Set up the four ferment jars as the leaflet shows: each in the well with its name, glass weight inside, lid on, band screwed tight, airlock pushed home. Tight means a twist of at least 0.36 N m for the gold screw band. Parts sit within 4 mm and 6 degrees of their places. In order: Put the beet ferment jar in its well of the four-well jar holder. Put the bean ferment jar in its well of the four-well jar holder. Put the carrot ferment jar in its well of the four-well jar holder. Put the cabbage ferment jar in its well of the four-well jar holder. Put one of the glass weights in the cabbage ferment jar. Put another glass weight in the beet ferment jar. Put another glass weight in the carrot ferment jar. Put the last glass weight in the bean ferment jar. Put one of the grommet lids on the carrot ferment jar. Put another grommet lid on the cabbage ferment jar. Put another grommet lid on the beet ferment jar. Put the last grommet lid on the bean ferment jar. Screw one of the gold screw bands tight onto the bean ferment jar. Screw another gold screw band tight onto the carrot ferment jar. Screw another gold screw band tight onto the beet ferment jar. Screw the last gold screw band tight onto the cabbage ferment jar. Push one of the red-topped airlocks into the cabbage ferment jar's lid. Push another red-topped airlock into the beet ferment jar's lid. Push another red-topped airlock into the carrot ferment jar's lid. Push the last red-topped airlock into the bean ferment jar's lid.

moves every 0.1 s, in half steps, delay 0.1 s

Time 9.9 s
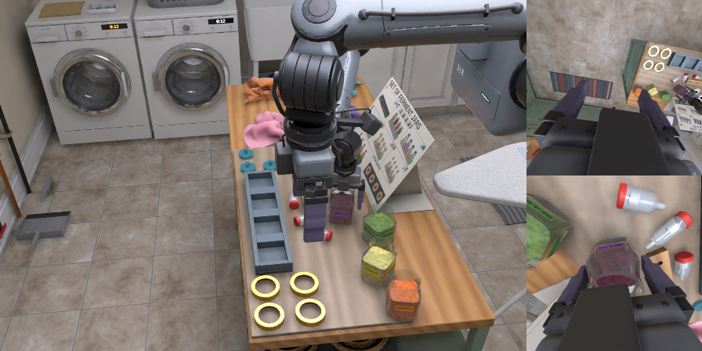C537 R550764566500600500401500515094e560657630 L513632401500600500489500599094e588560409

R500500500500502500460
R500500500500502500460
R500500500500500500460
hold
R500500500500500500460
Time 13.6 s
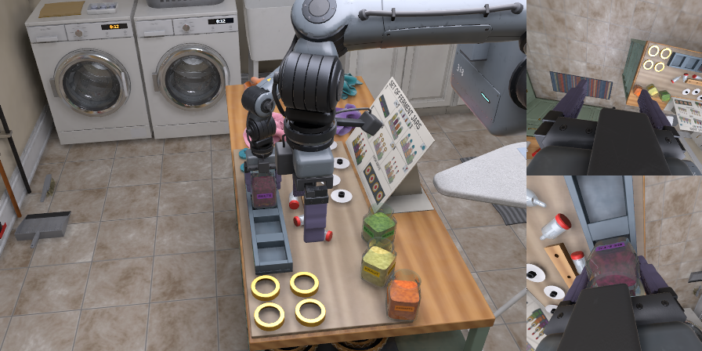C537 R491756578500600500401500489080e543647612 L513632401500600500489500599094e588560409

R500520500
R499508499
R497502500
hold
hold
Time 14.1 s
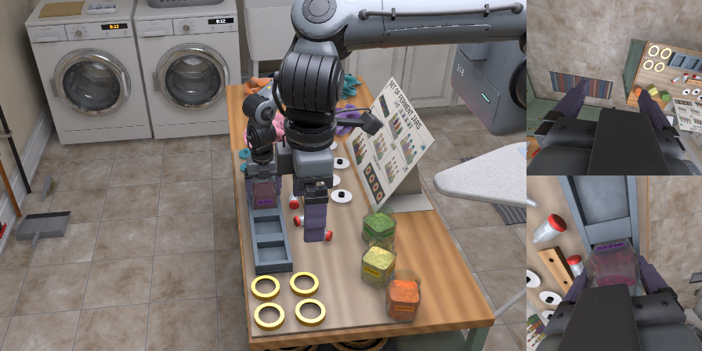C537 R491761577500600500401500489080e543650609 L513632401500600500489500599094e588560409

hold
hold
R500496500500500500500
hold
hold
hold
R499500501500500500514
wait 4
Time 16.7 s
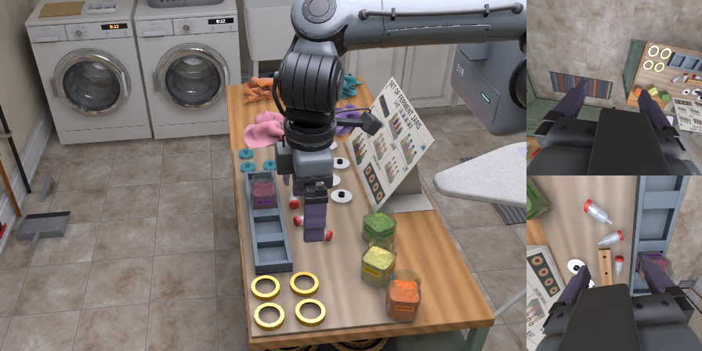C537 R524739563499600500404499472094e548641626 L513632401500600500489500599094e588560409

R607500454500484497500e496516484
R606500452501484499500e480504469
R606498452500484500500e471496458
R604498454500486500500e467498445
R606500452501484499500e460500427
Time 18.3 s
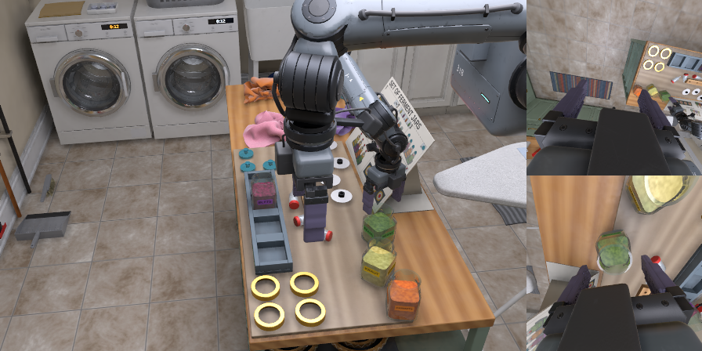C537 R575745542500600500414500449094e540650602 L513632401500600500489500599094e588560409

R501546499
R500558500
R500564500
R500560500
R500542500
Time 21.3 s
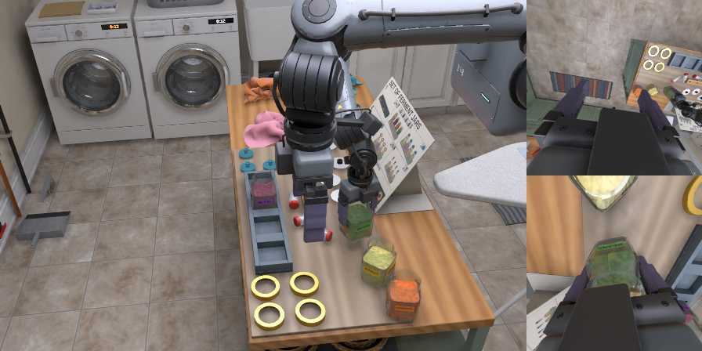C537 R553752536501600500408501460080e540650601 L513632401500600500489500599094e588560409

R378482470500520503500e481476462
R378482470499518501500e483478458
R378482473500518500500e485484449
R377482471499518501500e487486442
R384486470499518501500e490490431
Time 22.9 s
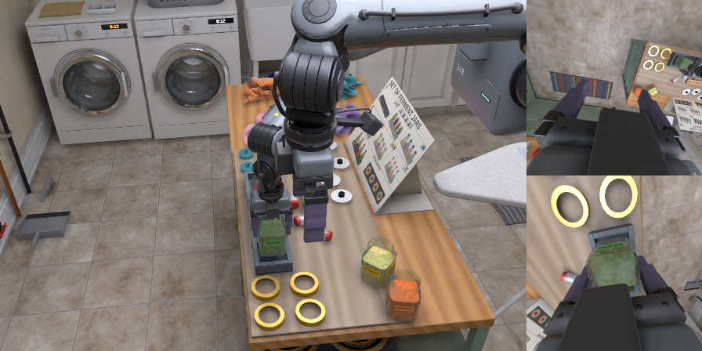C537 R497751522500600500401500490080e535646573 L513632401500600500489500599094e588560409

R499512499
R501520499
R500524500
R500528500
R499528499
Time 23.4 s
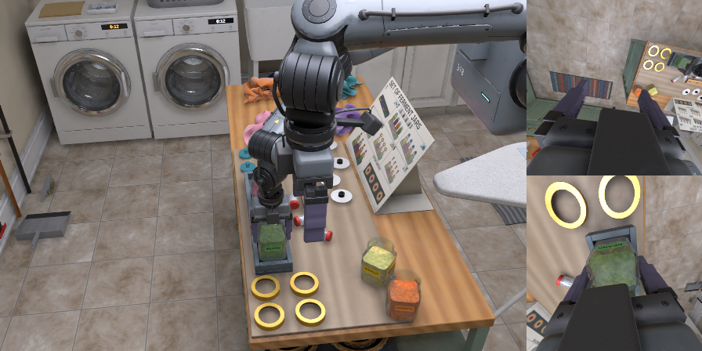C537 R497757522500600500401500489080e537648571 L513632401500600500489500599094e588560409

R497520500
R497510500
hold
hold
R500496500
hold
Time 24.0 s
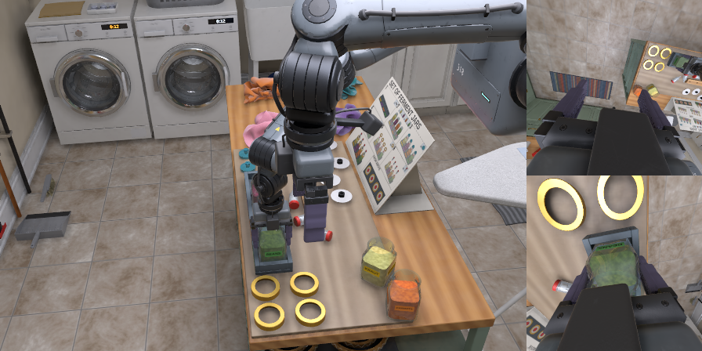C537 R497761522500600500401500489080e539651567 L513632401500600500489500599094e588560409

hold
R497496500
R497500500500500500514
hold
hold
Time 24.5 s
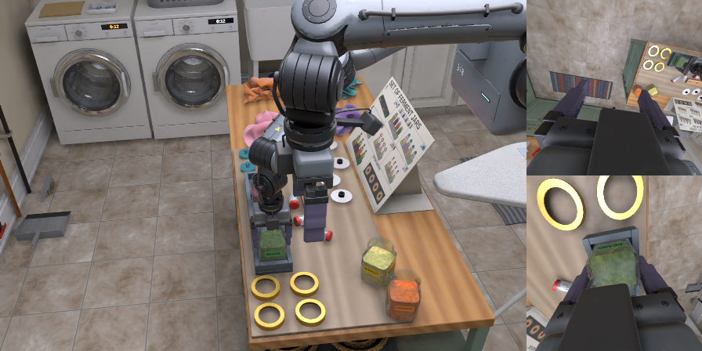C537 R497761522500600500401500489080e539651567 L513632401500600500489500599094e588560409

R500500500
hold
hold
R500478500
R500452500
R499432501
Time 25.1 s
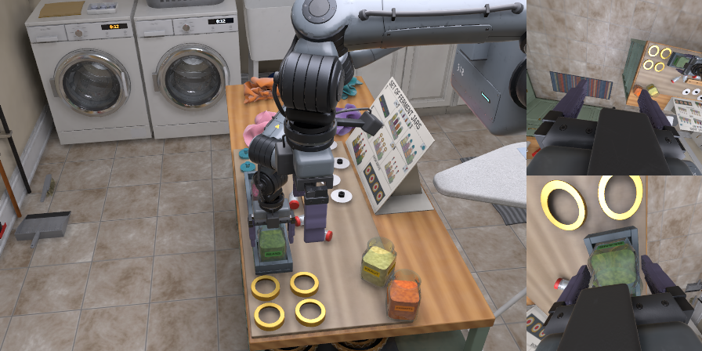C537 R497758522500600500401500489094e538650569 L513632401500600500489500599094e588560409

R507424499500498500500
R530428484500486500500
R559442466499472499500
R586468453500460497500
R599490445501454499500e498490482
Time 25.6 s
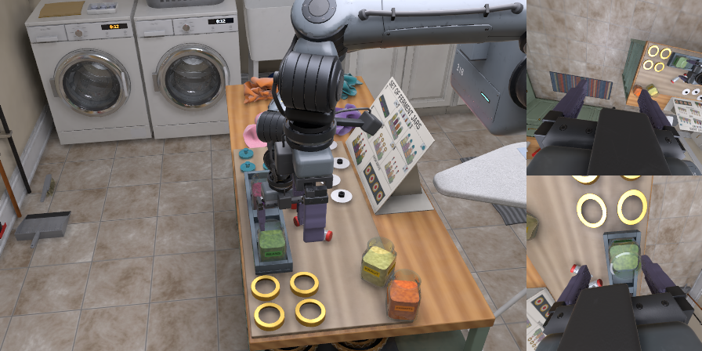C537 R506740517499600499403499474094e534641578 L512632401500600500489500599094e588560409

R606498441500452500500
R604500443500452500500
R604500443501452499500
R606500441501450499500
R606500441500450500500
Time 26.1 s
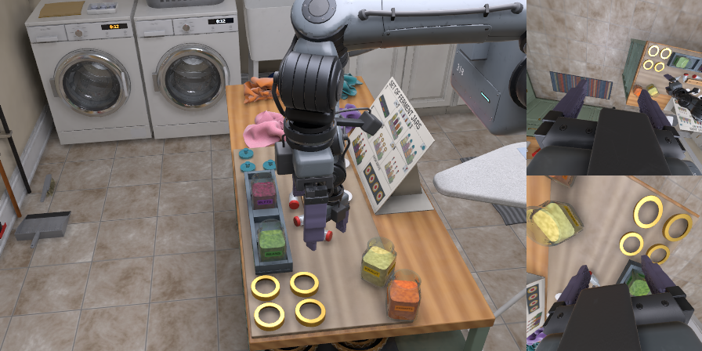C537 R538739499500600500429500429094e535641566 L513632401500600500489500599094e588560409

R604498443500452500500
R603498441501452499500e521500425
R603498441500452500500e526498419
R603498441500452500500
R600502447500454500500
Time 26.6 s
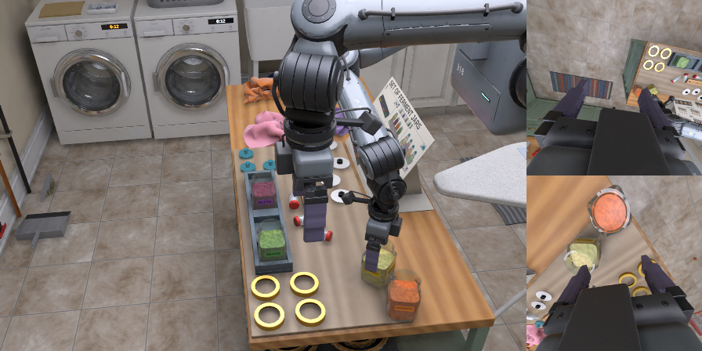C537 R564739485499600500465500406094e540641550 L512632401500600500489500599094e588560409

R576520457500466500500
R548536474500478500500
R523530488
R506514497499496499500
hold
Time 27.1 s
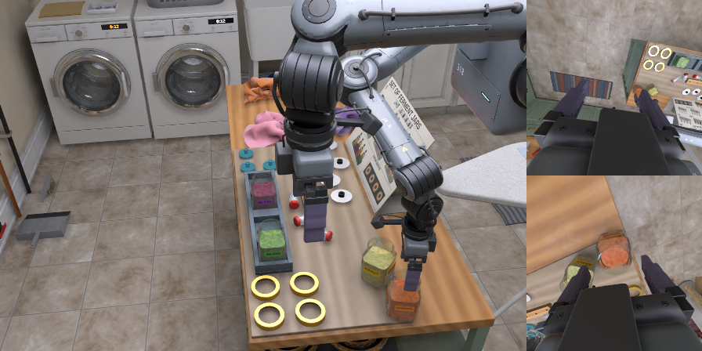C537 R580745476500600500488500401094e548645535 L513632401500600500489500599094e588560409

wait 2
R500500500
R500502500
R501514499
R501528499
R501544499500502500500e516536501
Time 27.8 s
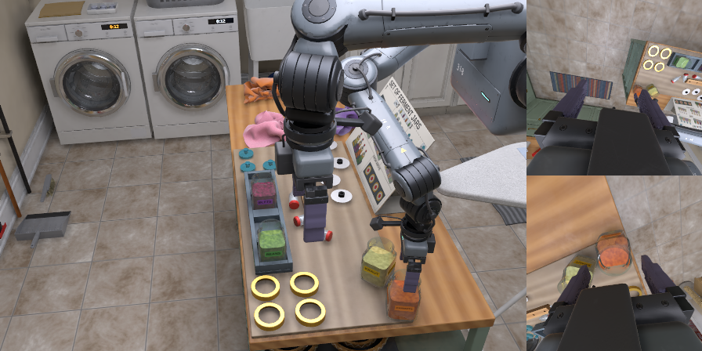C537 R579746476500600500489500401094e549646536 L512632401500600500489500599094e588560409

R500558500e524560510
R500564503e528570517
R499562501e531564517
R500542500500500500500e524544513
R500522500e513524507
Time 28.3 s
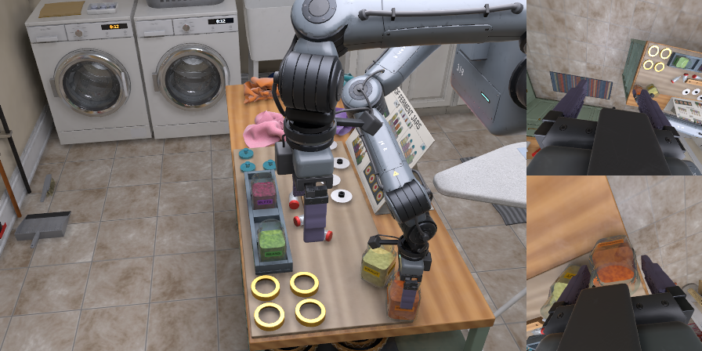C537 R579761476500600500488500401094e555661539 L513632401500600500489500599094e588560409

Re504510504
hold
hold
hold
R501500501500500500460
R500500500500500500460
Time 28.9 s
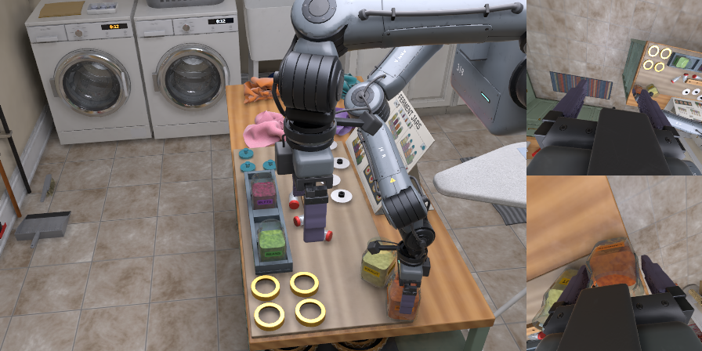C537 R580764476500600500488500401094e557664539 L513632401500600500489500599094e588560409

R500500500500500500460
hold
R500500500500500500460
R500500500500500500490
R500500500500500500490
R500500500500500500490
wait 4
R500460500
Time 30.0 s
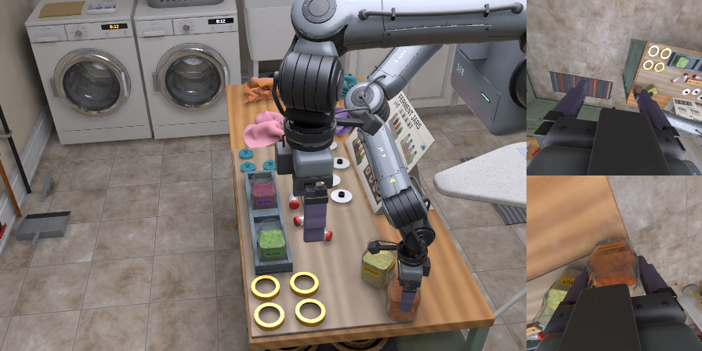C537 R580764476500600500488500401080e557664539 L513632401500600500489500599094e588560409

R500418500
R494392500e463448503
R486382509500498500500e449414498
R463392529500496500500e436382508
R440416550500496500500e435376532
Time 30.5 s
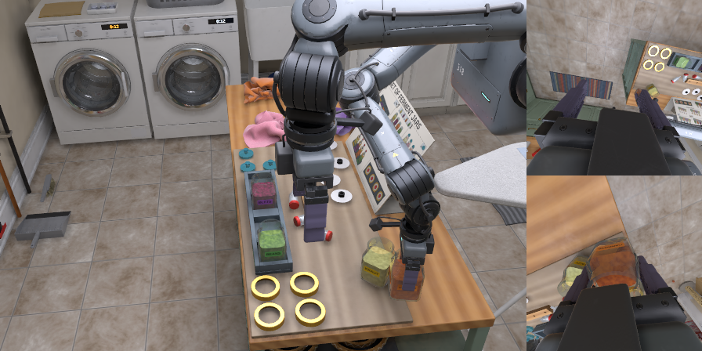C537 R578740478500600499489499401080e545645541 L513632401500600500489500599094e588560409

R421448569500494500500e444408560
R412474579501494499500e454448584
R407486580501494499500e463466595
R406488579500492500500e472472591
R409488579500492500500e480474589
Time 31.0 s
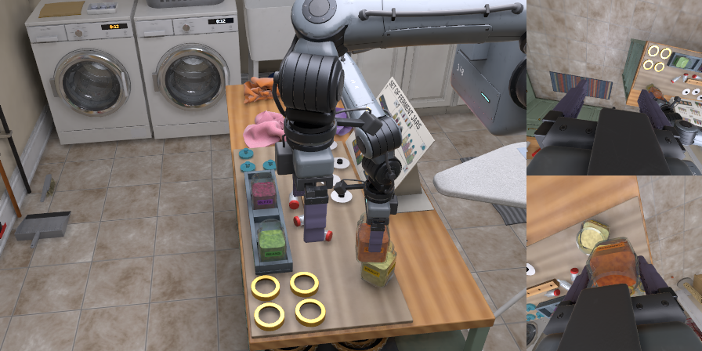C537 R557731496501600500494500400080e534631558 L513632401500600500489500599094e588560409

R407490580501494501500e485470586
R407490580499494501500e492480588
R409488579499494501500e498486585
R407488580501494501500e502480575
R406490579500494500500e503478562
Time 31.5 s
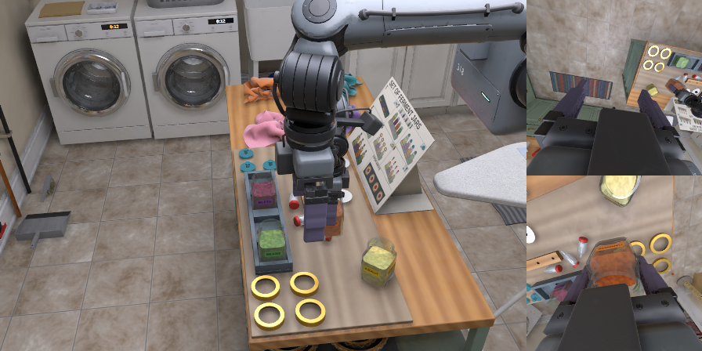C537 R532728518500600500501500400080e531625583 L513632401500600500489500599094e588560409

R409490579500494500500e505480555
R410492580501492501500e506480545
R409500576499492501500e506486537
R412518573500494500500
R430552563501496501500
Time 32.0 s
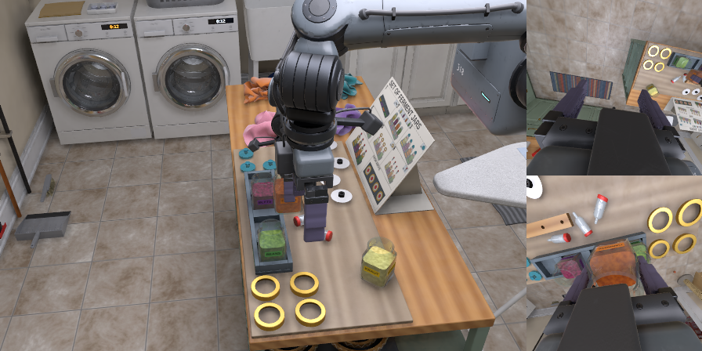C537 R506728539500600499508499400080e532621597 L513632401500600500489500599094e588560409

R451582544
R475588523500498500500
R492574506
R499548499
R501524499
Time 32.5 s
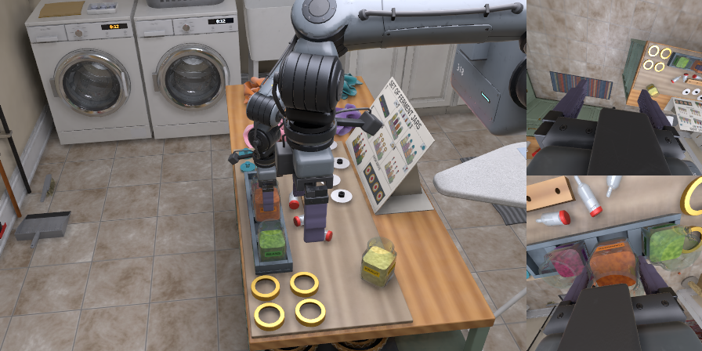C537 R494747550501600500510500401080e533633594 L513632401500600500489500599094e588560409

R499508499
R500500497
hold
hold
hold
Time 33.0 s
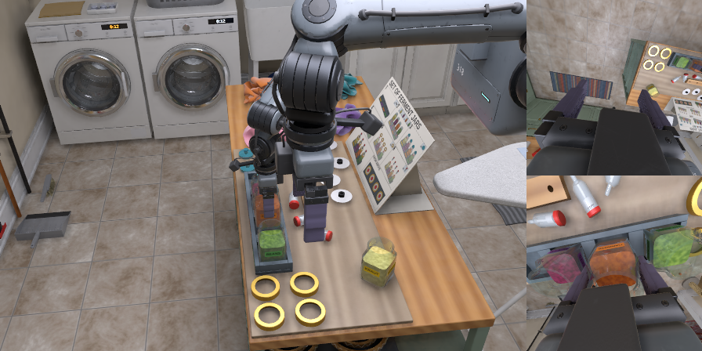C537 R494751550500600500510500401080e533635593 L513632401500600500489500599094e588560409

R500504500
R500512500
R503520500
R500524500
R499528501
R500528500
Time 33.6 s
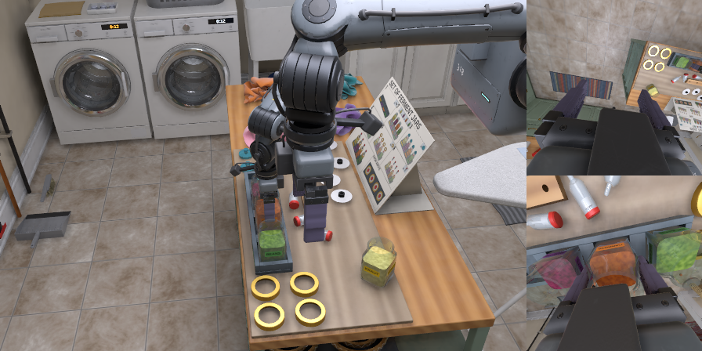C537 R494756550500600500510500401080e534639591 L513632401500600500489500599094e588560409

R500522500
R499510501
R500502500
hold
hold
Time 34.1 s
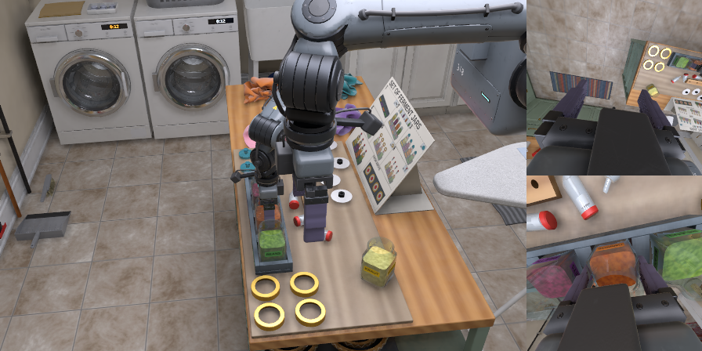C537 R494761550500600500510500401080e535642589 L513632401500600500489500599094e588560409

R500496500
hold
hold
hold
R500500500500500500514
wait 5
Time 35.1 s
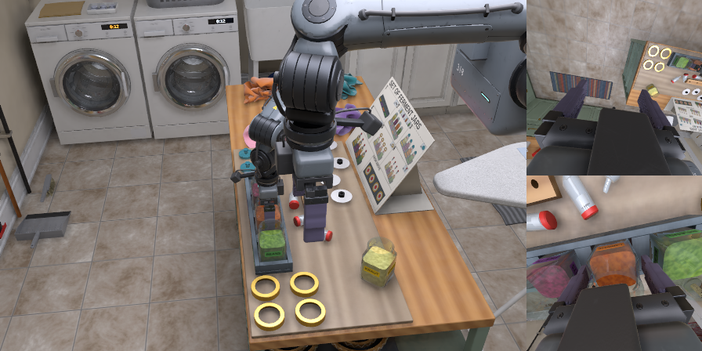C537 R494761550500600500510500401094e535642589 L513632401500600500489500599094e588560409

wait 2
R500478500
R500454500
R497434503
R506424497
R528428483500508500500
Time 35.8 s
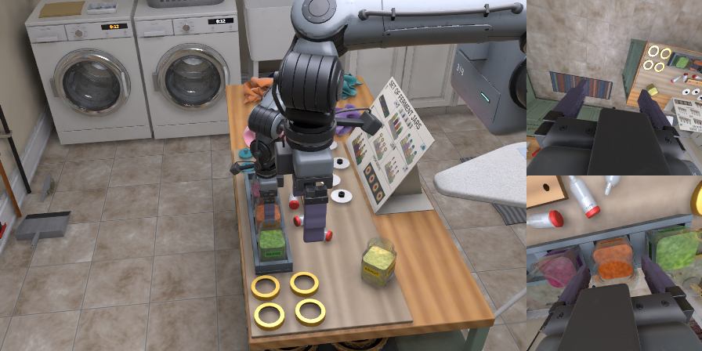C537 R494752550500600500510500401094e533636593 L513632401500600500489500599094e588560409

R556444466501516499500
R584470448501524499500
R601492440500528500500e500510494
R610502437499530499500e498516482
R610502434499530499500
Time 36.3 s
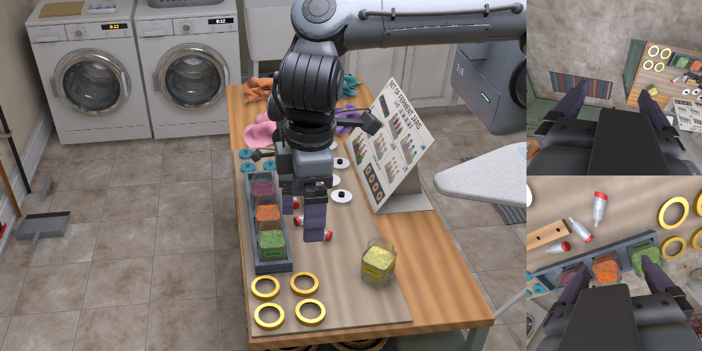C537 R512740539499600500493500400094e533631598 L513632401500600500489500599094e588560409

R608502435500530500500
R610504434501532499500
R608502435501532499500
R607502434500530500500
R608502435500530500500e505524421
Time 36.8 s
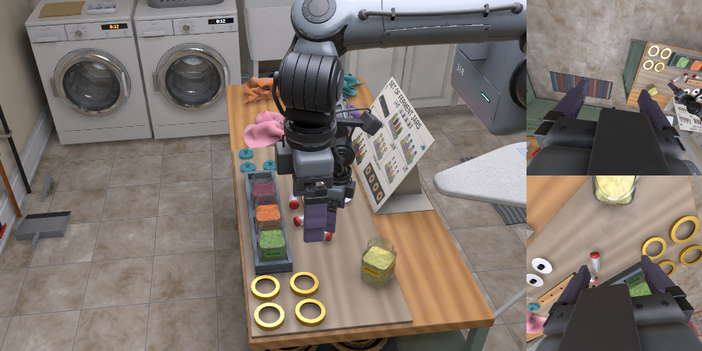C537 R543740521500600500464500407094e533639587 L513632401500600500489500599094e588560409

R604504437500530500500e506512408
R583514450500524500500e511516424
R562526466500518497500
R531520483
R508510494500502500500
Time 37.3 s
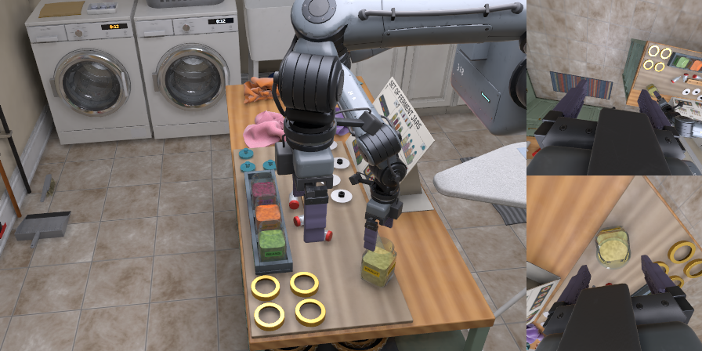C537 R568743506500600500442500418094e536646566 L513632401500600500489500599094e588560409

R497504500
hold
hold
hold
R500512500
